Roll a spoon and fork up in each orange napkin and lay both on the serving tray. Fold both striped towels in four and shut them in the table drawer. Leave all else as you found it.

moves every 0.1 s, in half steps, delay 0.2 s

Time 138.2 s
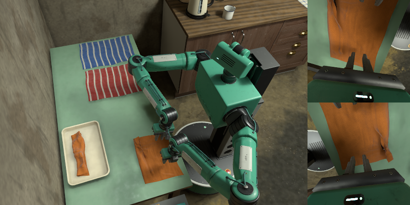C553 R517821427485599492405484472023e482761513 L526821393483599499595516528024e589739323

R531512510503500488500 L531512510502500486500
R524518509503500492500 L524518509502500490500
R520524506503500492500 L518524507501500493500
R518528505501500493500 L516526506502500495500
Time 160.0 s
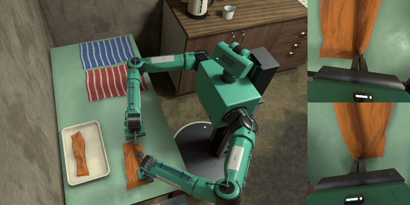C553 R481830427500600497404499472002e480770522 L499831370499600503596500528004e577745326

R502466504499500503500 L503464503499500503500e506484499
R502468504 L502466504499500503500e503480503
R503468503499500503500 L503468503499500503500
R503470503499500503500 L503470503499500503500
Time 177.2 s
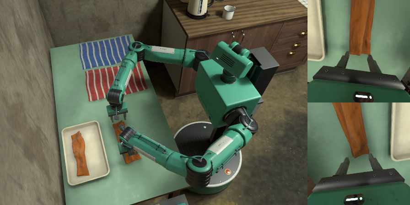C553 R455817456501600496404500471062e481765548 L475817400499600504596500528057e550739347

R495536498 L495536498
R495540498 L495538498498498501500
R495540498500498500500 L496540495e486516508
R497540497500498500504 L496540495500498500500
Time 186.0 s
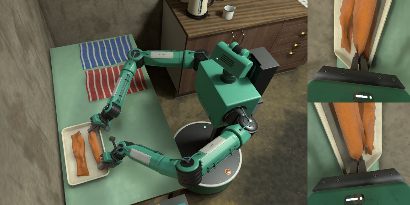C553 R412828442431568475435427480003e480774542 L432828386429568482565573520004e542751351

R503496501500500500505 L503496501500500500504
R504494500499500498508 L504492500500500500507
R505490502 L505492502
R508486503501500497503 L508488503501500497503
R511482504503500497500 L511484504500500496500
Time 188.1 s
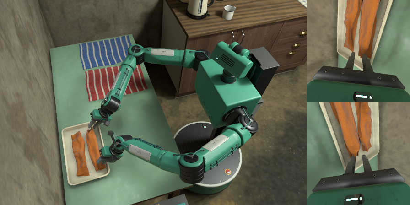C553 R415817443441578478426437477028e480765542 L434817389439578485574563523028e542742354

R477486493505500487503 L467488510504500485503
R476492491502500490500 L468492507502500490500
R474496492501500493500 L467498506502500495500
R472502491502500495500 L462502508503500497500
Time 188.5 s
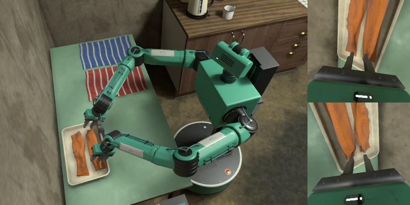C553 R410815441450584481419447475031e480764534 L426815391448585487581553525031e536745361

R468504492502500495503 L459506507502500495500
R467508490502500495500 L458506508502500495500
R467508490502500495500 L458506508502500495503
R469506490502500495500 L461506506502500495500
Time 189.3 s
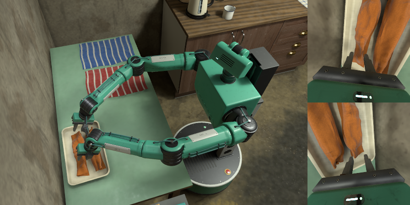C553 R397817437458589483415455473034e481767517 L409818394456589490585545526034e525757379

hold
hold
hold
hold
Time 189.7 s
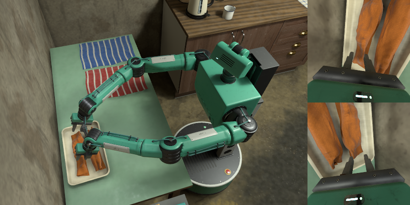C553 R396817437458589483415454473034e481767517 L409818394456589490585546526034e525757379

hold
hold
L504498500
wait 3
R502506499501500497503 L502504499501500497503
R499516498500500496505 L500514500502500495505
R499524498501500493500 L498524501502500495500
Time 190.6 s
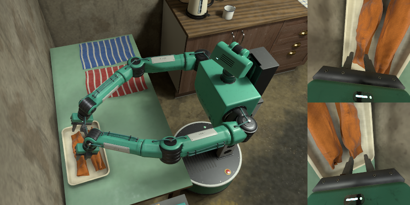C553 R396818437458589483415455473036e481768517 L409818393456589490585545527035e525758379

R497528499503500492503 L497526499502500495503
R499528498503500492500 L498526496503500492500
R501526497503500492500 L498526496503500492500
R498524501502500495500 L499522498501500493500
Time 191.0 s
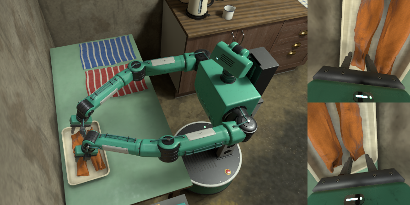C553 R395824436463592485412460472042e482771511 L408824393461592492588540527042e522763385

R500520500502500495500 L500518500502500495500
R503510501 L503510501501500497500
R504500500500500500503 L506502499500500500503
hold
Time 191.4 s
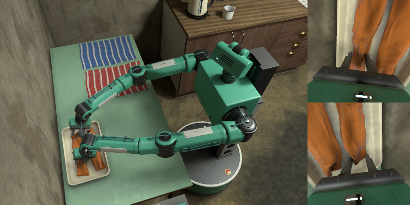C553 R394828436467593486411464472042e484773505 L407828393465593493589536528042e520769393

hold
hold
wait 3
R505496502 L510496502
hold
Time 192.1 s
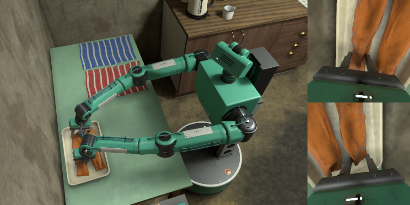C553 R394828436467593486411464472045e484773505 L407828393465593493589536528045e520768392

R505496502
hold
hold
R505498502500500500496 L504498500500500500496
L506498499
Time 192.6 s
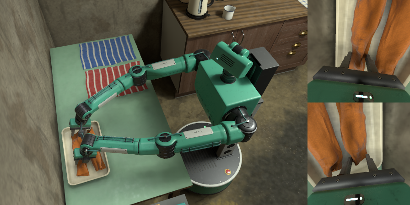C553 R395828436467593486411464472045e484773506 L408828393465593493589536528045e520768391

L507498501
hold
R503498503500500500494 L507498501500500500494
hold
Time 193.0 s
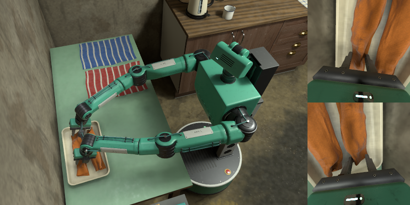C553 R395828436467593486411464472041e484773506 L408828393465593493589536528041e520768391

R505500502500500500494 L507500501500500500494
hold
R505500502500500500493 L507500501500500500493
R505500502 L507500501
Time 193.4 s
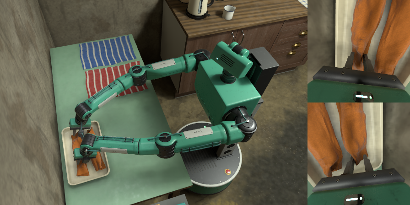C553 R395828436467593486411464472029e484773506 L408828393465593493589536528029e520768391

R507502501500500500494 L509500500500500500492
L509500500
R505500502500500500494 L507500501500500500495
R505500502 L507502501
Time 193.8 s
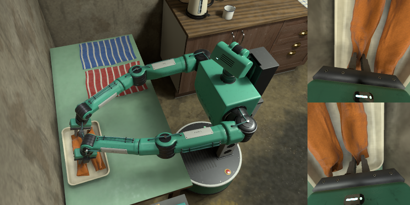C553 R395829436467593486411464472016e483774506 L408829393465593493589536528014e521768390

R505502502500500500497 L507502501500500500497
L507502501
L507502501500500500504
R505500502
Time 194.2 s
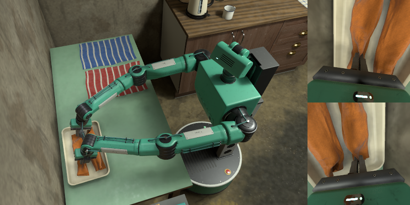C553 R396829436467593486411464472004e483774507 L409829393465593493589536528003e521768389

hold
hold
R503500501500500500497 L505502502500500500497
hold
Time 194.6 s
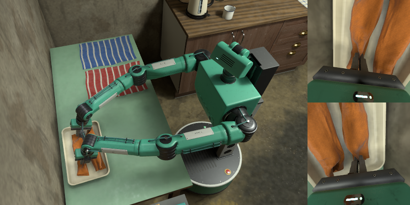C553 R396830436467593486411464472004e483774507 L409829393465593493589536528004e521768388

hold
R504504500500500500500
hold
hold
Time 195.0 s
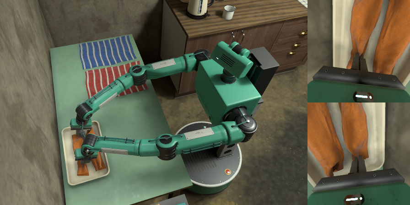C553 R396829436467593486411464472003e483774507 L409829393465593493589536528002e521768388

hold
R505492502500500500500 L504490500498500501500
R505480502 L505478502499500503500e500486500
R503468503499500503500e500484500 L505468502e503480501
R503460503 L507462501499500503500
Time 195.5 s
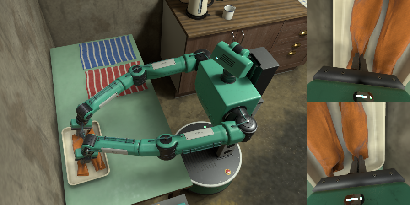C553 R396829436466593486411464472003e483773508 L409828393464593492589536528002e521766387

R503458503499500503500 L507460501499500503500
R505464502499500503500 L506462499499500503500
R504466500 L504466500
R503466503499500503500 L505466502499500503500
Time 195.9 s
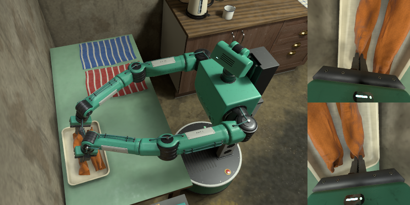C553 R396821437465593485412462472003e482769511 L409821393463592492588538527002e522761384

R505464502499500503500 L508464503
R509464505 L512462501499500503500
R511462504499500503500e501478506 L512460501
R512458503 L512458503499500503500e505476498
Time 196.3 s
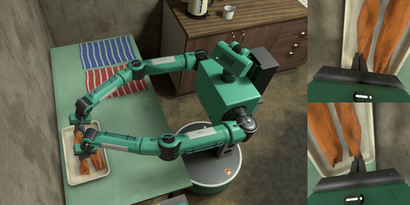C553 R396815437463592485412461472003e482766513 L410815394461592491588539527002e524756382

R512456503499500503500 L512456503e508472499
R511454504499500503500 L512450501500500504500e506474493
R511462504499500503500 L512460503e507486495
R510464502499500503500 L510464502e504488500
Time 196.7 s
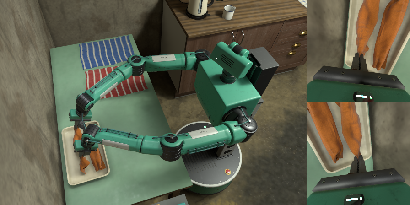C553 R398806437462591484413459472003e481760516 L412806394460591491587541527002e526750379

R507478501 L507476501e501494506
R503490503
hold
hold
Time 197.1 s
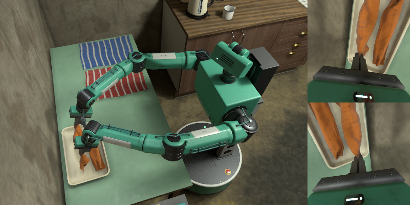C553 R399801438461591484414458473003e481757518 L413800394459591491587542527002e527747378

hold
hold
hold
L500498500
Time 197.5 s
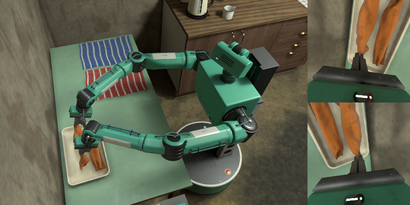C553 R399801438461591484414458473003e481757518 L413800394459591491587542527002e527747378

hold
L503498501
L504496500499500503500
hold
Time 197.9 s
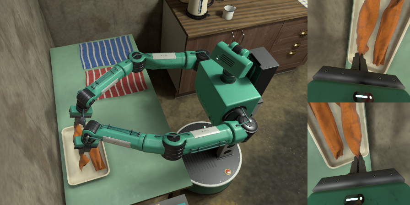C553 R399801438461591484414458473003e481757518 L412801394459591491587542527002e527747379

hold
hold
hold
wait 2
R527498506501500497500 L527498506500500496500
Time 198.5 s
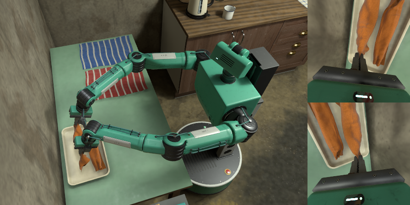C553 R399801438461591484414458473003e481757518 L413800394458590491586543527002e527747378

R549498511503500492500 L549498511503500492500
R562496516504500489500 L565496513504500489500
R567496514503500488500 L570496515505500487500e519484468
R572500514504500485500 L573498516504500485500e517482473
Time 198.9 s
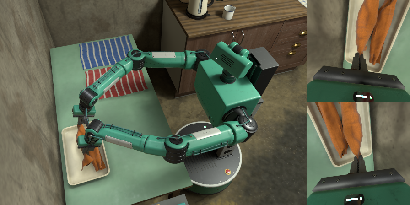C553 R407801440465592486412462472003e481757524 L420800396462592492588538528002e530744372

R573500518504502485500 L573498518504500483500e519484474
R576500519505502482500 L575500517505500482500e519488474
R575500517505500482500 L577498516505500482500e519490474
R573500516504500483500 L574498515506500484500e516490478
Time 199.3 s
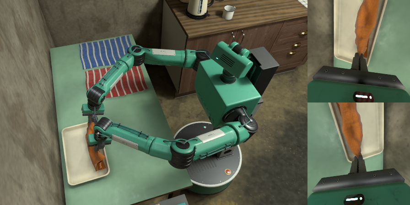C553 R422801443474596489408472472003e480756531 L435801400473596495592528529002e536739365

R568502516504500485500 L568500516504500485500
R562506516505500487500 L561504515503500488500
R556512513504500489500 L557510516503500488500
R551518512502500490500 L551518512504500489500
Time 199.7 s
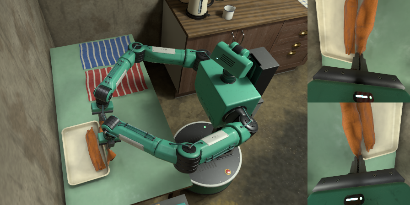C553 R436802446485598492406483471003e480756537 L449801403482598498594518530002e540737360

R548524514502500490500 L550524513502500490500
R548530514502500490500 L547530512502500490500e504510489
R546534515504500489500 L546534515504500489500e501510493
R546538515504500489500 L546536515504500489500
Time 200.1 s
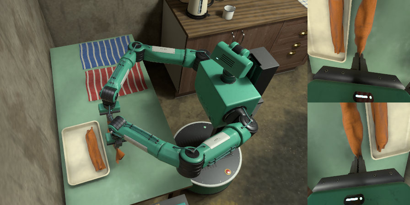C553 R446807449491599494405490470003e480759541 L459807406489599500595510530002e543738356

R545538513502500490500 L545536513502500490500
R545534513501500493500 L545534513501500493500
R544530516 L546532515
R546528515501500497500e502514519 L548530516501500497500
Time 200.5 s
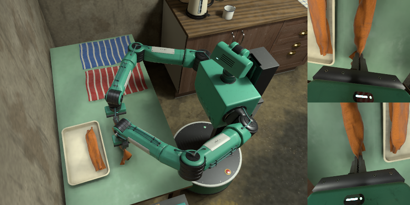C553 R455816452498600496405496470003e480764544 L468815408495600502595504530002e544740353

R546528515500500496500e501510513 L548526514502500495500
R545526513 L545524513
R543524514501500497500 L543524514
R539520514 L541520513501500497500e504502494
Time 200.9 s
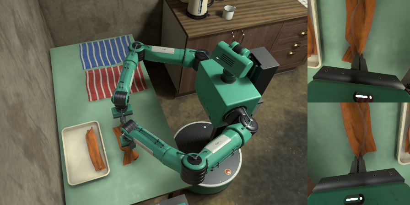C553 R464822455500600496405498470003e481766549 L477821411498600503595501530002e546742350

R536518513 L538518512
R535516511 L535514511
R535514511 L533514511
R533512510501500497500 L533512510
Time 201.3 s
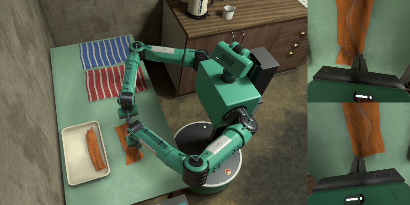C553 R472826457500600496404499470003e481768552 L485825414499600504595500530002e547742348

R530512509 L530512509
R520508506 L519506505
L508502503
hold
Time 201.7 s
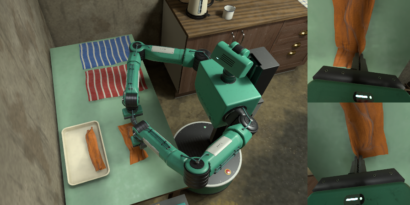C553 R477829459501600497404500470003e482770554 L490828416499600504595500530002e548743347

hold
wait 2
R500498500
L500498500
hold
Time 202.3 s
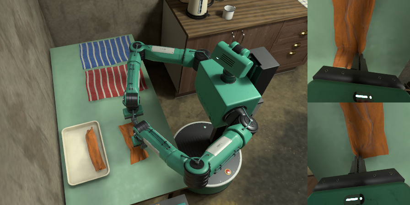C553 R477829459501600497404500470003e482770554 L490828416499600504595500530002e548743347

hold
R502498499
hold
R502498499500500500510 L502498499500500500510
R501498502500500500508 L502498499500500500508
hold
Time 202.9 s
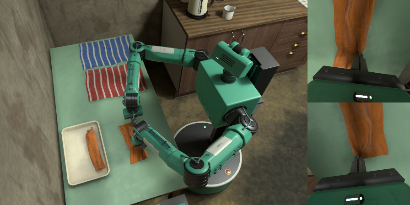C553 R477829459501600497404500470009e482770554 L490828416499600504595500530009e548743347

hold
R502494499500500500511 L501496502500500500511
R502490499 L500490500
R500480500499500503506 L500482500500502500509
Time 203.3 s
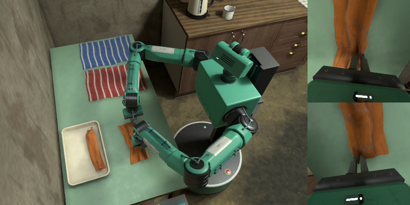C553 R477828459501600497404500470017e482770554 L490828416499600504595500530014e548743347

R499470498 L501472497e503486503
R497462497500502500500 L498466496498502501500
R493462494 L495464493
R483468490500502500500 L488470488500502500500
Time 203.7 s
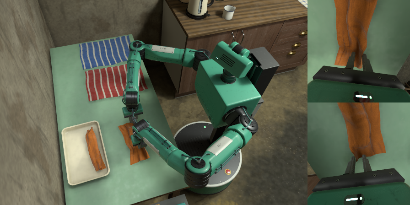C553 R476823459500600497404499471023e482767553 L490823415499600503596500529023e549740347

R473480483 L480482480
R465494476e495492469 L473494475
R459502472 L469502470e496510500
R457508473 L468508468e494510501
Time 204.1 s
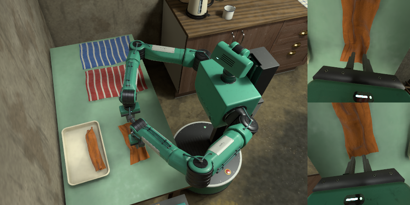C553 R471819455501600497404500472023e481765550 L486819411499600503596500528023e550740347

R461510476 L470512472
R470520482 L478520479
R482524488 L485524487
R490532493 L494532492
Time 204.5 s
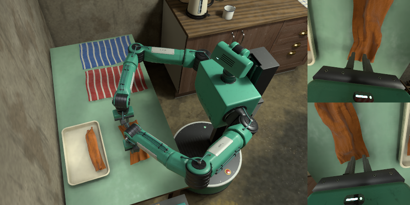C553 R462822450501600497404500472023e480766543 L479822405499600503596500528023e549742346

R497536497 L498536495
R500530500 L501530497
hold
R503502501
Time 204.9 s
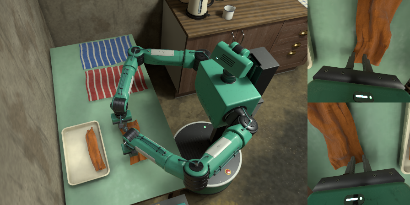C553 R461829449501600497404500472023e480769542 L478829404499600503596500528023e548746346

hold
hold
R500502500 L500504500
R497506499 L500508500
